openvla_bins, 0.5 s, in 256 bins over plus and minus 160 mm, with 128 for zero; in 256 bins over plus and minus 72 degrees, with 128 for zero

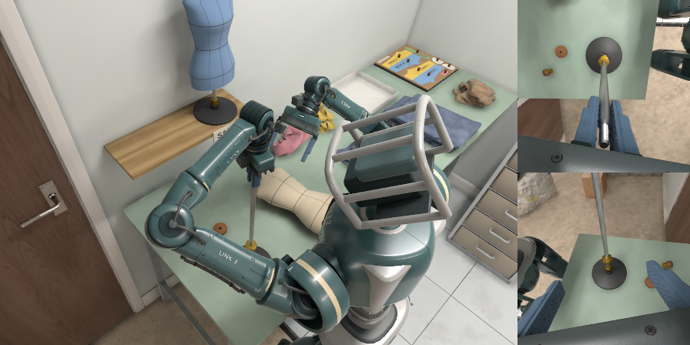R 85 -66 1144, -43 90 2, -88 -42 23, 100. L -13 19 1003, -4 68 74, 51 65 -57, 14. Base. Camera 1201, 4 -68 -74

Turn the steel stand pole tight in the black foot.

128 128 128 128 128 128 232 128 128 128 124 195 200 0 128 128 128
